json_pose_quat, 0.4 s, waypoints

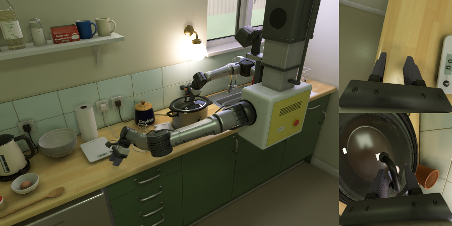R 599 99 385, 52 11 -85, 85 0 52, 38. L 402 740 235, -4 60 -80, 100 7 0, 38. Base. Camera -704 1002 1116, 77 -43 -48, -51 -86 -4
{"right": {"position": [0.599, 0.099, 0.385], "rotation": [0.155, 0.668, 0.691, 0.229], "gripper": 0.038}, "left": {"position": [0.402, 0.740, 0.235], "rotation": [0.233, -0.648, -0.692, -0.218], "gripper": 0.038}, "base": [0.000, 0.000, 0.000]}

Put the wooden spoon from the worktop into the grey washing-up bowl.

{"right": {"position": [0.580, 0.090, 0.411], "rotation": [0.154, 0.681, 0.677, 0.233]}}
